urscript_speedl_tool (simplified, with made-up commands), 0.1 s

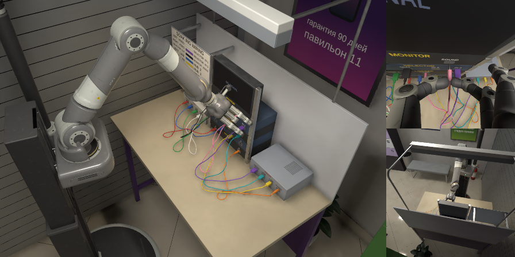R 179 1068 1204, 61 76 21, 48 -14 -87, 2, tips 0 -15 158, 30 94 176, 0 10 161, -30 95 176. Camera 1338, 0 69 73, 100 0 0

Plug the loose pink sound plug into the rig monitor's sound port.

speedl(in_tool([0.007, 0.000, 0.007, 0.00, 0.00, 0.00]), a=5)
rq_move(255)
set_thumb([0.000, 0.000, 0.000])
set_index([0.000, 0.000, 0.000])
set_middle([0.000, 0.000, 0.000])
set_ring([0.000, 0.000, 0.000])
